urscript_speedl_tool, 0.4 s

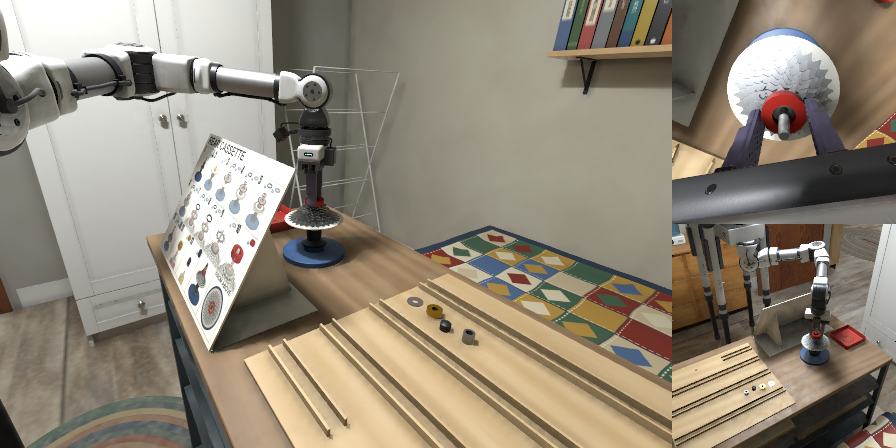R -42 233 730, 0 100 0, 17 0 99, 43. Base. Camera 377, 1 38 93, 100 -3 0

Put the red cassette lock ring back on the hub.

speedl(in_tool([0.000, 0.000, 0.000, 0.00, 0.00, 2.01]), a=5)
rq_move(179)
set_base([0.000, 0.000, 0.000])
